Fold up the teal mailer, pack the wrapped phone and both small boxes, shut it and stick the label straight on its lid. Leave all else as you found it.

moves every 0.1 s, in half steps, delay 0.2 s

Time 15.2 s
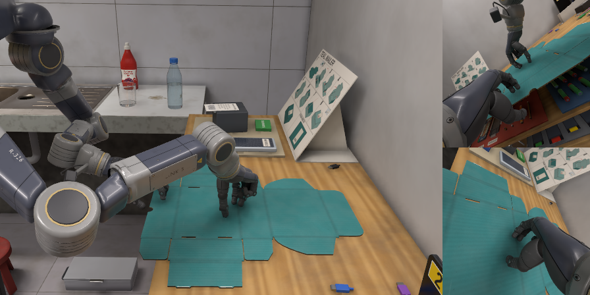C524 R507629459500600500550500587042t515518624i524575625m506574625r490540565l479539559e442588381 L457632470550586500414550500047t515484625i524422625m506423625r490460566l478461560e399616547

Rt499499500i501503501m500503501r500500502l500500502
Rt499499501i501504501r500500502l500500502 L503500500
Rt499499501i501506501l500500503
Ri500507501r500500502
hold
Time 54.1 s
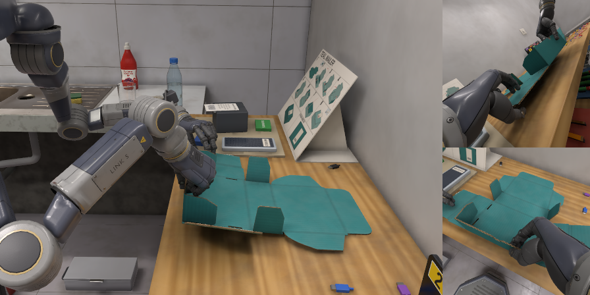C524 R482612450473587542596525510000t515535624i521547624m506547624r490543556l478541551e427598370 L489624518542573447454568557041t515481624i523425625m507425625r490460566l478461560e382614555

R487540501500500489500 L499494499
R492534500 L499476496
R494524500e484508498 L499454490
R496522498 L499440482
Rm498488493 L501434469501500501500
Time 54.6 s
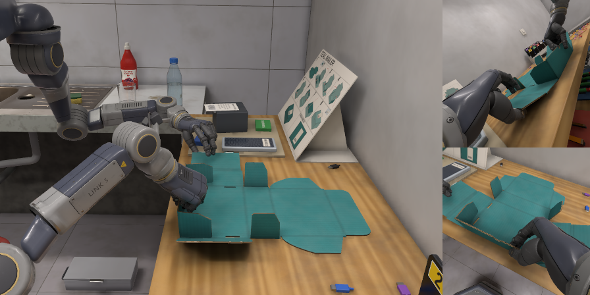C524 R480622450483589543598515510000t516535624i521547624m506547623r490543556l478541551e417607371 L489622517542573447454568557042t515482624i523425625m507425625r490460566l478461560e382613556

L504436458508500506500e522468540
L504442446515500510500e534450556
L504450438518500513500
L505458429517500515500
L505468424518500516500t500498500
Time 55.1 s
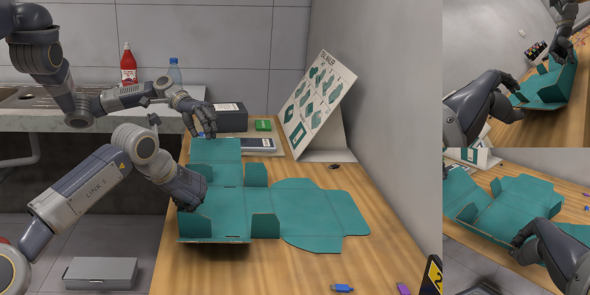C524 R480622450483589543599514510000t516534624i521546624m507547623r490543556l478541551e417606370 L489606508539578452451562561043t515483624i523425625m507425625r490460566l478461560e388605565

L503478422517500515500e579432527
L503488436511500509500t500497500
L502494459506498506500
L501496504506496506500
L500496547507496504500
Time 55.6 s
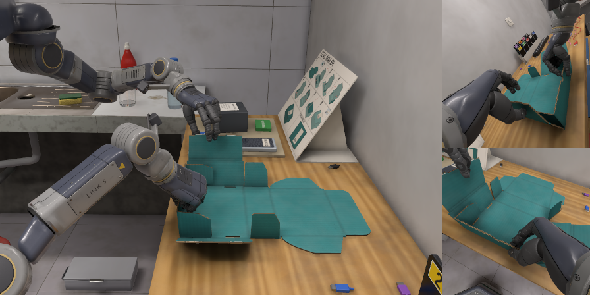C524 R480622450483589543598514510000t517534624i521546624m507547623r490543556l478541551e417606370 L490599490528589465445545570043t515482624i523425625m507425625r490460566l478461560e406589574

L502494578510492507500
L506494585512492510500e482468522
L524492563515502507500e514458514
L545490529518512505500e551454501
L557492496520520503500t500501500e577456485
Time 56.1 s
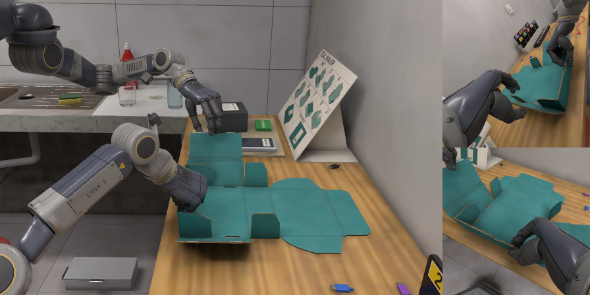C524 R480622450483589543599514510000t517534624i521547624m507547623r490543556l478541551e417606370 L491598503524594474438535570041t515481624i523425625m507425625r490460566l478461560e404584577

L561494475518526499500e584462472
L562494466517530498500e586464462
L560496468517530498500e583466454
L556502466516528496500e572472451
L552508467514528498500e564476448
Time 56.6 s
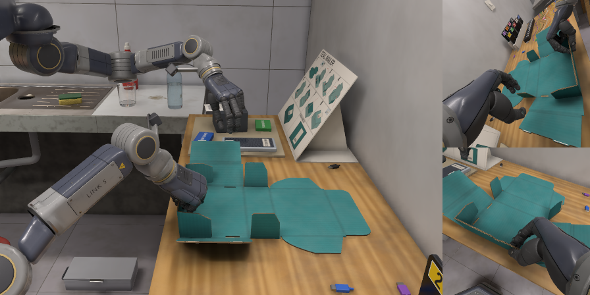C524 R480622450483589543598514510000t517534624i521547624m507547623r490543556l478541551e417606370 L505596503518597486454521586041t515481624i523425625m507425625r490460566l478461560e423572572

L545520469516530496500e558482445
L538530470516530496500
L532540470514528495500
L530540471514528495500
L525532477513524496500
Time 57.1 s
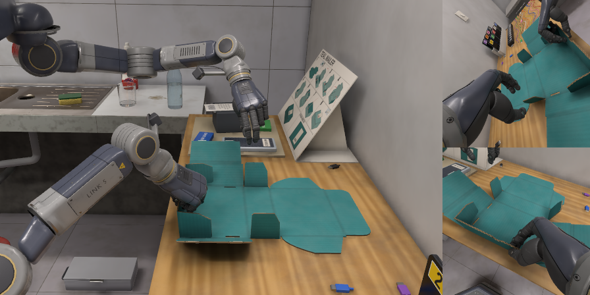C524 R480622450483589543598514510000t517534624i521547624m507547623r490543556l478541551e417606370 L519600495518598495480509598042t515481624i523425625m507425625r490460566l478461560e441566558

L517522483509516497500
L509512492503508497500
L503504497501502499500
hold
hold
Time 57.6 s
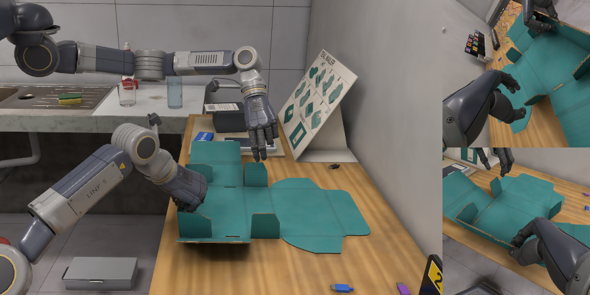C524 R480622450483589543598514510000t517534624i521547624m507547623r490543556l478541551e417606370 L525608490521598500499500600042t515481624i523425625m507425625r490460566l478461560e448566546

R497520500498500504500t502528488i498489495m498490494 L500510500t500495500i500504500m500504500
R499522499498500507500t502526489i499491495m498491495 L500520500
R500522500497500508500t501524491i498491496 L503528500t500495500i500504500m500504500
R500522500497498508500t501524491i497493497m499492496 L504534499t500496500i500504500m500504500
R499522501498498507500t500523491 L504536499t500496500i500504500m500504500
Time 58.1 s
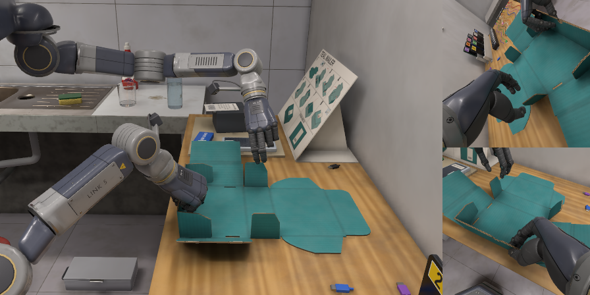C524 R480622450482588543598515510000t517534624i524546624m507547623r490543556l478541551e417606370 L525610490521598500499500600036t515478624i523428625m507428625r490460566l478461560e448567546

R499522501498500507500m498493497 L503532500t500496500i500504500m500504500e500510494
R499522501t500523492i497494497 L501526499t500496500i500504500m500504500e497506497
Rt500522492 L501520499t500496500i500504500m500504500
Rm498494497 L500512500t500496500i500504500m500504500
L500506500t500496500i500504500m500504500
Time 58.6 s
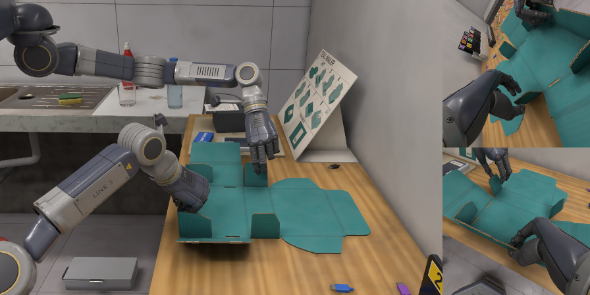C524 R480623450478588543598519510000t518533624i523546624m507547623r490543556l478541551e419605370 L526618490521598500499500600024t515472624i523433625m507433625r490460566l478461560e448570544

Lt500495500i500504500m500504500
L499502499t500495500i500505500m500504500
L499504499t500495500i500505500m500505500
Lt500495500i500505500m500505500
Lt500495500i500505500m500505500
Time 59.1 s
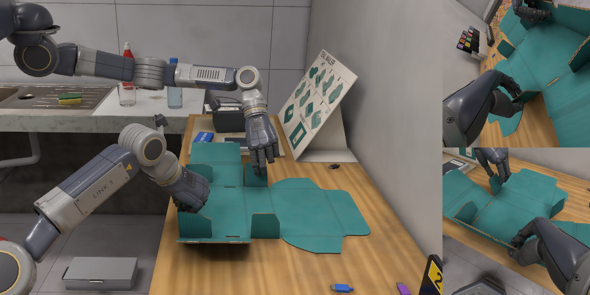C524 R480623450478588543598519510000t518533624i522546624m507546623r490543556l478541551e419605370 L526620490521598500499500600011t515466625i523440625m506440625r490460566l478461560e448571544

Lt500495500i500505500m500505500
Lt500495500i500505500m500505500
Lt500495498i500502499m500501499
Lt501486494i499505497m499504497r500500497l501500498
L499500499t502478491i498508496m499507495l501500497
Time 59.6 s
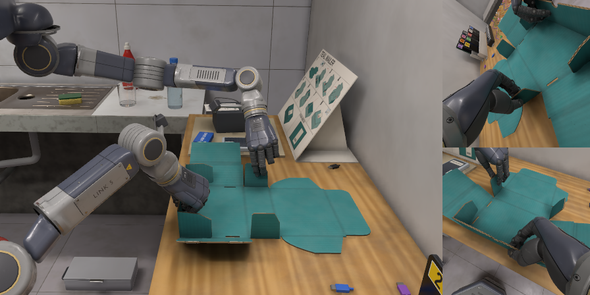C524 R480623450478588543598519510000t518533624i522546624m507546623r490543556l478541551e419605370 L526621489521598500499500600000t515461625i524446626m507446626r490460566l478461560e448571544

L487492498t502478491i497510496m499509495r500500497
L473482498r500500497l501500497
L458478499t503480491r500500497
L446482499499502499500i498511495r500500497l501500498
L448490497500502492500r500500497l500500498e465512547
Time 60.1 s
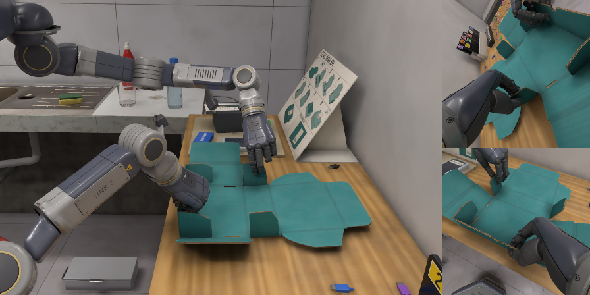C524 R480623450478587543597520511000t518533624i522545624m507546623r490543556l478541551e418605370 L523619489521598500499500600000t514459624i523446625m506446625r490460563l479461557e446572547

L452498496500500483500e461514549
L458504493501500477500r500499497l500500498
L463506493499502473500
L466508494499502470500
L468510492499502467500t505479491r500499498l500499499
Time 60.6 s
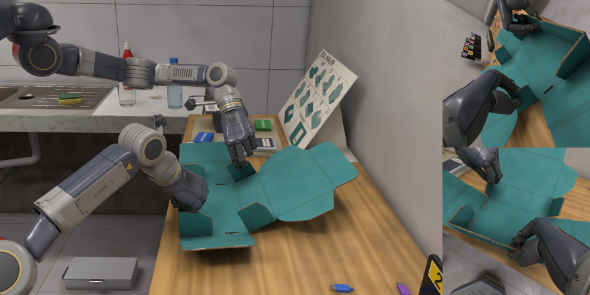C524 R479624451477588542597520511000t516530624i521543622m506544622r490543556l478541551e419605370 L513617490534594501498499600000t514459624i523445625m506447624r490460559l479461554e436575559

L469514494499502467500e448534527
L469518494501502469500
L470522495501502469500r499499499l500499499
L472526496499502470500
L473530495501502472500
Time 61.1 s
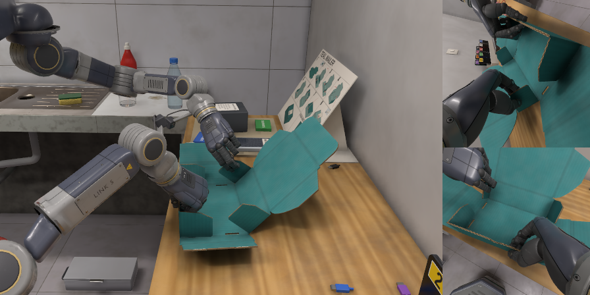C524 R479624451477588542597520511000t516530624i521543622m506544622r490543556l478541551e419605370 L507617490562578501498500600000t513459624i523446625m506447624r490458556l478460552e422584567

L476532495502502473500t507480492r500499500l500499500
L483532497502502479500
L487530498502500484500
hold
L500522500501502501500t505480492i498511496
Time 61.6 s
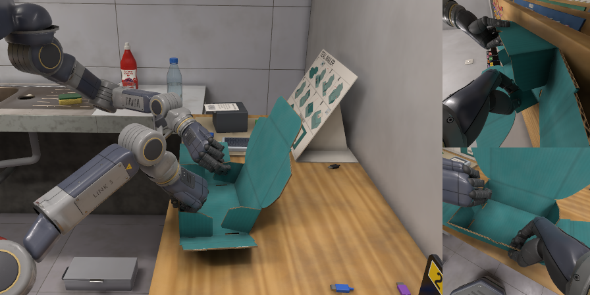C524 R479624451477588542597520511000t516531624i521543623m506544622r490543556l478541551e419605371 L502619489583556500499501600000t512459624i523445625m506446624r490457556l478458551e407597568

hold
hold
L498522507503490506500
L493526513503482506500
L483534508501486507500
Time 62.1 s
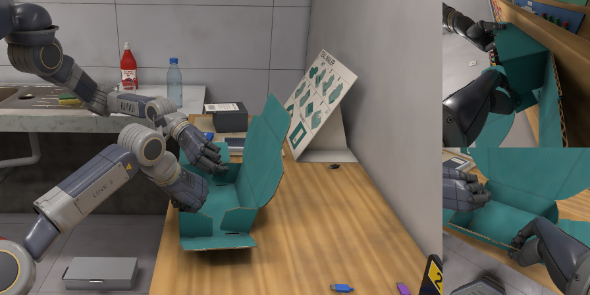C524 R479624451477588542597520511000t516531624i521543623m506544622r490543556l478541551e419605371 L501620489585552500499501600000t512458624i523445626m506446624r490457556l478458551e404599567

L477538502
L487532501501498504500
hold
Lt509480492
hold
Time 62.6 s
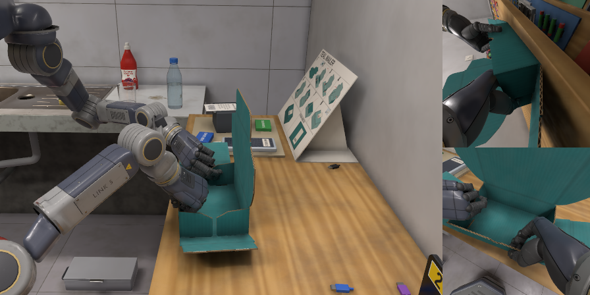C524 R479624451477588542597520511000t516531624i521543623m506544622r490543556l478541551e419605371 L497623490585552508490501599000t510459623i523446626m506446624r490457556l478458551e396607562

L500516500t507484494i499508497m499507497
L510500502501500507500t502495498i500503499m500502499
L518482502503500509500t500501500i500499500m500499500
L525474503t499502500i500498500m500498500
L525476501500500503500t500502500i500496500m500497500
